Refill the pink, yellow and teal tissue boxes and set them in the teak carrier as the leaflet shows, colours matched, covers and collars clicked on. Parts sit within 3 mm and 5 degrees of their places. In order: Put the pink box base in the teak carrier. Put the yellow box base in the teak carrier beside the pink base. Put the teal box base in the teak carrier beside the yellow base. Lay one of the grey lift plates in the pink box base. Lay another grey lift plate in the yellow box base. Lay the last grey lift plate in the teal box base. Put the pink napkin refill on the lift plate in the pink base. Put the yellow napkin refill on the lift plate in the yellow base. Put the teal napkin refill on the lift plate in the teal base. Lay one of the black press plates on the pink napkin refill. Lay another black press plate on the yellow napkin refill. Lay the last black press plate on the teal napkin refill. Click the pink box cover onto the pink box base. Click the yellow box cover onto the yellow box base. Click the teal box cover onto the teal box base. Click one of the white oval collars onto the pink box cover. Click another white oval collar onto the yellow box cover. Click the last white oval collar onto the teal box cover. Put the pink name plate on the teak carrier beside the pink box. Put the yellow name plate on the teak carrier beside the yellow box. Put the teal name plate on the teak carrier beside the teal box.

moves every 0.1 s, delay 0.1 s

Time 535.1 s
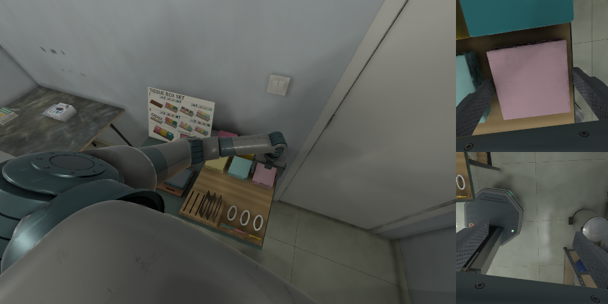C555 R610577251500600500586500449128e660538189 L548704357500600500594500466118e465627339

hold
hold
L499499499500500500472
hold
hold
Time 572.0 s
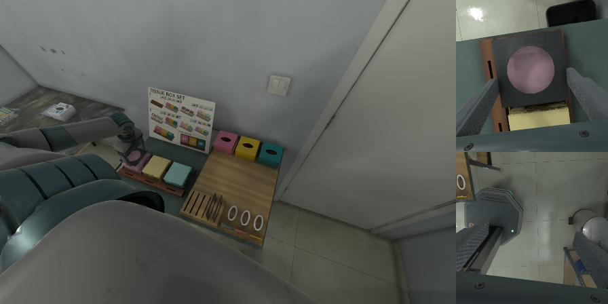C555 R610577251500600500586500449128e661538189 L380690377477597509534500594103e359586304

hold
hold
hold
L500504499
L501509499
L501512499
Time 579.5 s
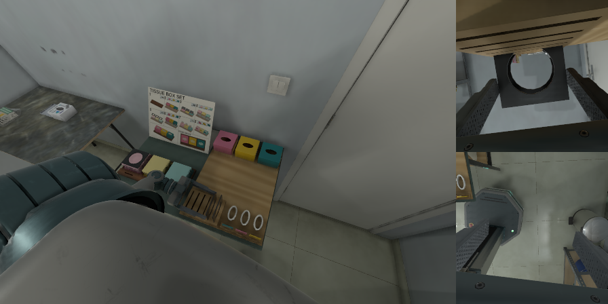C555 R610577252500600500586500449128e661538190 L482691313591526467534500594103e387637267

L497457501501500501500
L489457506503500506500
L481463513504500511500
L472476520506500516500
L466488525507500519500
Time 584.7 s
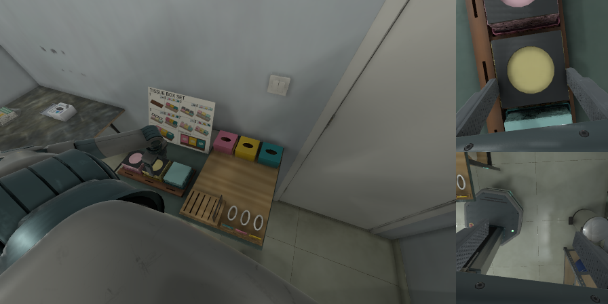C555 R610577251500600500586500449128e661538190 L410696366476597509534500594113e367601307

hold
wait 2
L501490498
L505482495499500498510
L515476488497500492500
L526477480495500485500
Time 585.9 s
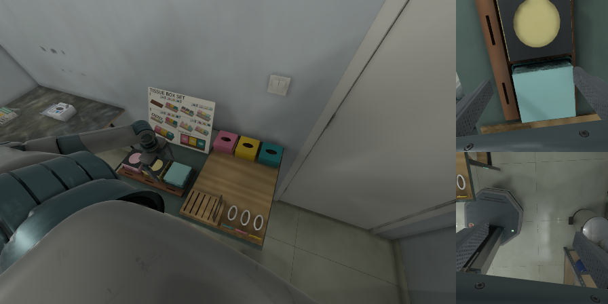C555 R610577251500600500586500449128e661538190 L423689356501600500534500594122e361593304

L541502469492500477500
L541501470492500477500
L541501469492500477500
L541500470492500477500
L540501469492500477500
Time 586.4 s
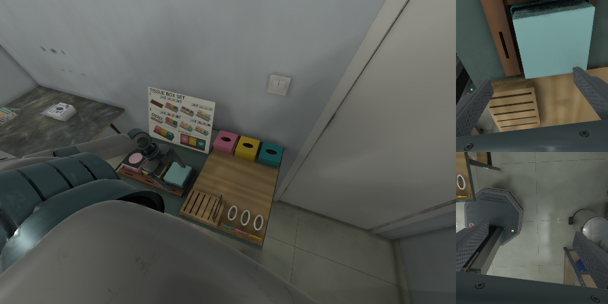C555 R610577251500600500586500449128e661538190 L441689343535593487534500594122e361599296

L540500470492500476500
L540500470491500476500
L540499470491500477500
L539498470491500477500
L539498470492500477500
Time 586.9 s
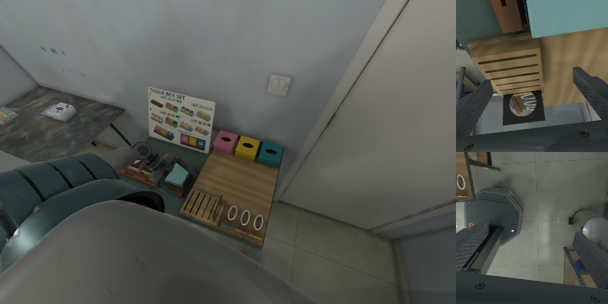C555 R610577252500600500586500449128e661538190 L458690331563574477534500594122e364610286

L538498470492499477500
L538498470492499477500
L538498470492500477500
L538500470492500477500
L536502472492500478500
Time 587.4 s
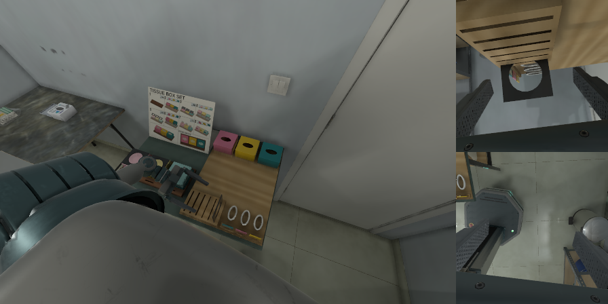C555 R610577252500600500586500449128e661538190 L472689321581551471534500594122e373623275

L530506477493500481500
L522509482495500486500
L513507489
hold
L501501498500500499500
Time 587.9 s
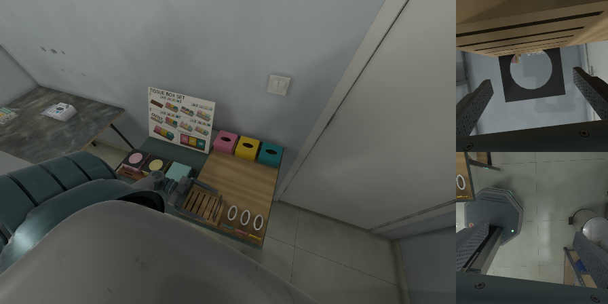C555 R610577252500600500586500449128e660538190 L484692312591526467534500594122e384635269

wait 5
L499500500
hold
hold
hold
L503500498
L508499496
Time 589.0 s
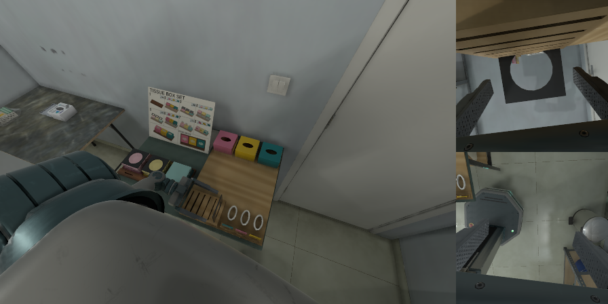C555 R610577252500600500586500449128e661538190 L484692312591526467534500594122e385636269

L511499495
L512499495
L510499496
L508500497
L505500497
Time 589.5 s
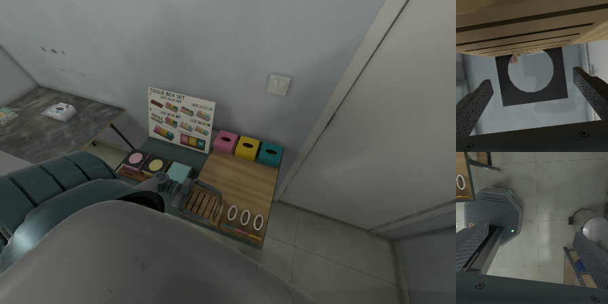C555 R610577252500600500586500449128e661538190 L488692311591526467534500594122e386637268

L503500498
hold
hold
L500499499500500500468
hold
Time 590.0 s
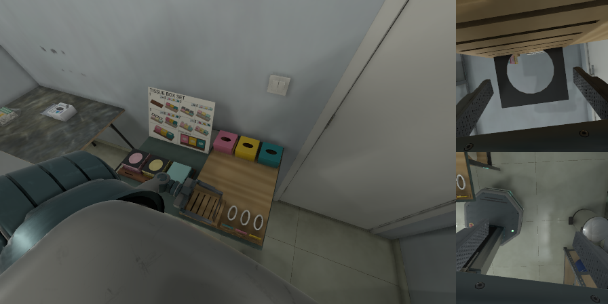C555 R610577252500600500586500449128e661538190 L489692310591526467534500594122e387637268

hold
hold
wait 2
L499490499
L499480499
L499466500
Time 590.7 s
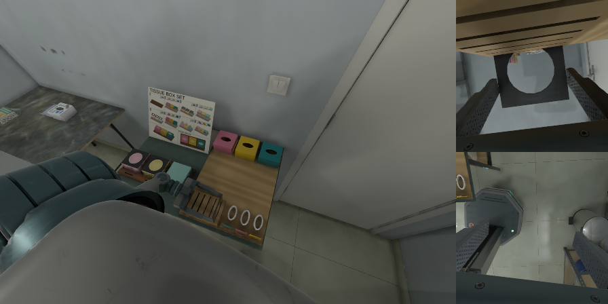C555 R610577252500600500586500449128e661538190 L489692310591526467534500594103e387637268

L497459501500500501500
L492461507502500507500e476477508
L485470514505500513500
L479482519507500518500
L476493522508500521500
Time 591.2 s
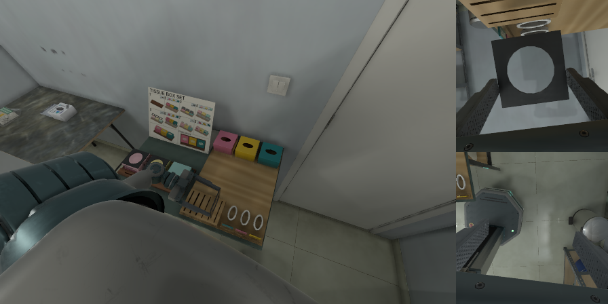C555 R610577252500600500586500449128e661538190 L487678313588536468534500594103e378630270

L475500523508500522500
L475504524508500522500
L474506524508500522500
L474507524509500523500
L473508523509500523500
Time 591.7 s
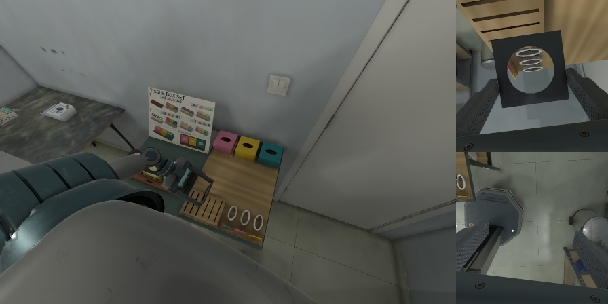C555 R610577252500600500586500449128e661538190 L478678321574561473534500594103e368617282

L473508523509500523500
L473507524509500523500
L473507525509500523500
L473506524508500523500
L472506525508500523500
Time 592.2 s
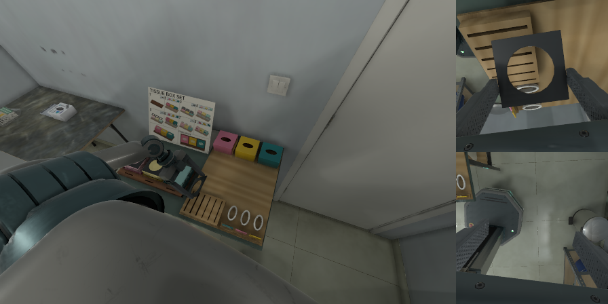C555 R610577252500600500586500449128e661538190 L466682332548586483534500594103e365608294

L472506524508500523500
L471505525509500523500
L471505524509500523500
L471504525509500523500
L471505524509500523500
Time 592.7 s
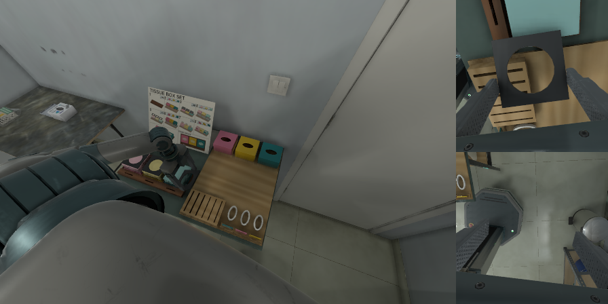C555 R610577251500600500586500449128e661538190 L455685342518598493534500594103e369606305

L471505524509500523500
L471506524509500523500
L473507524508500522500
L477510520507500519500
L483511515505500515500
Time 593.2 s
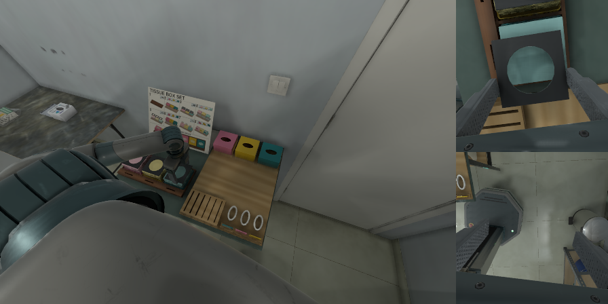C555 R610577251500600500586500449128e661538190 L443688352486599505534500594103e375610311

L489508508503500509500
L495504504
hold
hold
L499499499501500500500
hold
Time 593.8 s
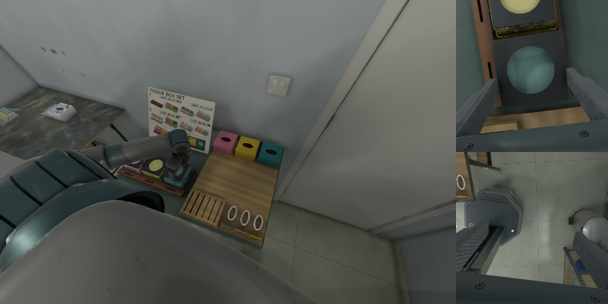C555 R610577251500600500586500449128e661538189 L440690355476597508534500594103e380614313

hold
L500499499
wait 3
L499504499
L499509499500500501500
L499512499
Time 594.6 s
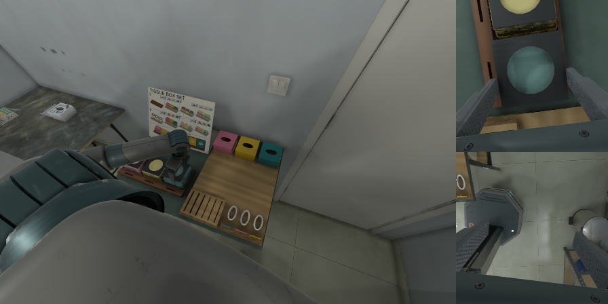C555 R610577251500600500586500449128e661538189 L440691355476597509534500594103e379614313

L500512499
L500510499
L500509499
L500506499
L500504499
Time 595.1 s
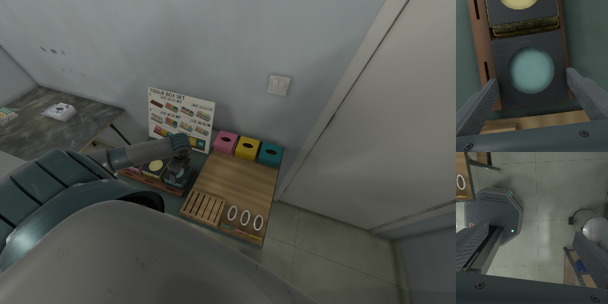C555 R610577251500600500586500449128e661538189 L439695355475596509534500594103e381617312

hold
L499501500500500500510
hold
L499500500
hold
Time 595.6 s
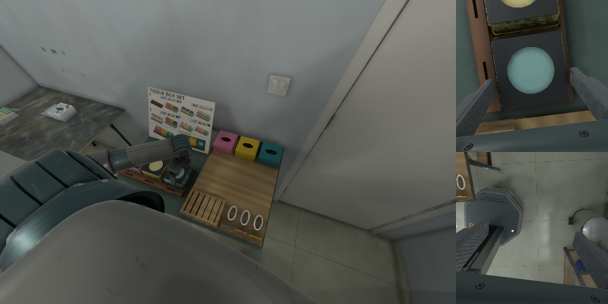C555 R610577251500600500586500449128e661538190 L439697355475596509534500594113e381617312

hold
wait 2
L501490500
L504481502500500499515
L514473510500500498500
L526471518499500497500
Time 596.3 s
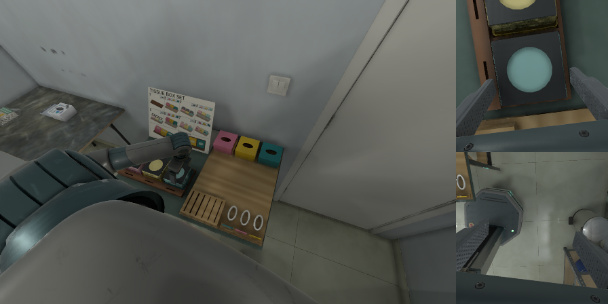C555 R610577251500600500586500449128e661538190 L440693356476597509534500594126e381617312

L540477528498500496500
L549485535498500495500e543518530
L555493539498500494500
L556496541498500494500
L556498543498500493500
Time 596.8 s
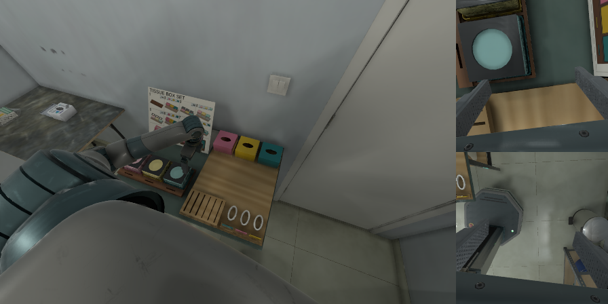C555 R610577251500600500586500449128e660538190 L457686368482598506534500594128e393621322

L555498544498500493500
L553499545498500493500
L551499547498500493500
L549499550499500493500e554496529
L546499553499500493500
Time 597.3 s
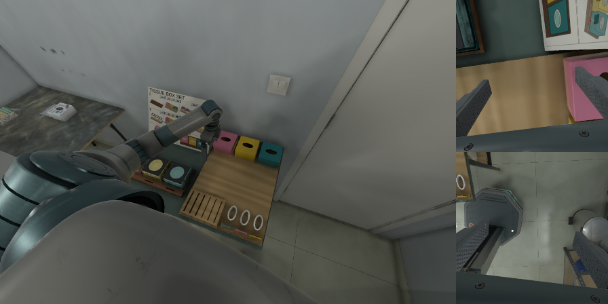C555 R610577251500600500586500449128e660538189 L479686387491600502534501594128e416626333

L543501554499500493500
L539504552499500494500
L531508541500500495500
L521511529
L510509515
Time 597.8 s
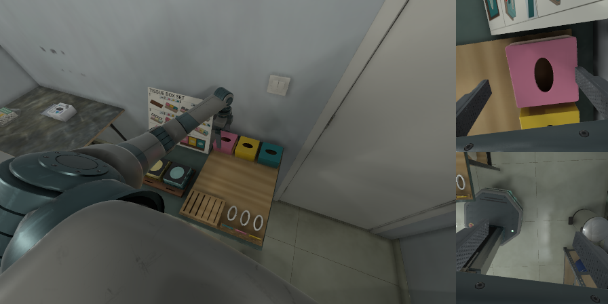C555 R610577251500600500586500449128e660538189 L495688407499600499534501594128e437622344

L503505507501500499500
hold
hold
hold
hold
L499508499
